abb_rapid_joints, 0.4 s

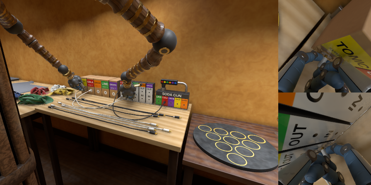R joints 36 64 -120 86 14 -35 -77, 789 -54 49, 62 30 -72, -78 18 -60, 0, tips 0 24 140, 14 4 176, 0 -25 99, -16 3 178. L joints 54 82 -139 80 13 -16 -83, 792 471 51, 63 -5 -78, 77 -5 63, 0, tips 0 -24 141, 16 -5 177, 0 25 101, -14 -5 177. Torso joints 525. Base. Camera -224 -607 429, 88 39 -29, 41 -91 1
T_ROB_R: MoveAbsJ [35.5,64.2,-119.7,85.6,13.7,-35.0,-76.6], vmax, fine, tool0;
T_ROB_R: g_MoveTo 0.0;
T_ROB_R: Set_thumb [0.0,24.4,140.2];
T_ROB_R: Set_index [13.7,3.8,176.4];
T_ROB_R: Set_middle [0.0,-24.7,99.3];
T_ROB_R: Set_ring [-15.8,2.9,178.1];
T_ROB_L: MoveAbsJ [54.2,81.9,-139.2,79.8,12.6,-15.8,-83.4], vmax, fine, tool0;
T_ROB_L: g_MoveTo 0.0;
T_ROB_L: Set_thumb [0.0,-23.6,141.3];
T_ROB_L: Set_index [15.8,-4.7,177.4];
T_ROB_L: Set_middle [-0.1,24.5,101.3];
T_ROB_L: Set_ring [-13.8,-4.8,177.0];
Set_torso [524.6];
Set_base [0.0,0.0,0.0];

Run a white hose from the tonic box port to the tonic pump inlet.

T_ROB_R: MoveAbsJ [34.9,64.5,-119.4,84.8,14.2,-34.7,-76.6], vmax, fine, tool0;
T_ROB_R: Set_thumb [0.0,32.6,127.6];
T_ROB_R: Set_index [-4.5,0.5,165.3];
T_ROB_R: Set_middle [0.0,-24.8,110.0];
T_ROB_R: Set_ring [2.8,-0.1,166.6];
T_ROB_L: MoveAbsJ [53.5,82.2,-139.3,79.0,13.0,-15.3,-83.3], vmax, fine, tool0;
T_ROB_L: Set_thumb [0.0,-32.7,126.5];
T_ROB_L: Set_index [-1.2,-0.1,167.7];
T_ROB_L: Set_middle [-0.1,25.1,111.0];
T_ROB_L: Set_ring [2.1,-0.1,168.3];
Set_base [0.1,0.0,0.0];
